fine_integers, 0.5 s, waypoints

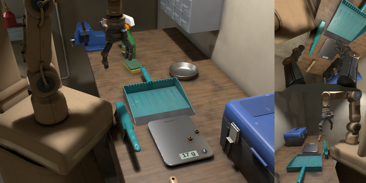R 197 202 1143, -1 0 -100, 32 95 0, 77, tips 0 -47 122, 10 44 123, -10 44 123. Camera 670 -489 1582, -42 72 -56, 87 49 -2
19733,20171,114253,-5108,-30924,13,7733,0,-4738,12210,967,4434,12295,-967,4434,12295

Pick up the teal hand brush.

25090,15017,103328,-11000,-29456,63,5740,0,-4267,12238,967,3947,12305,-967,3947,12305
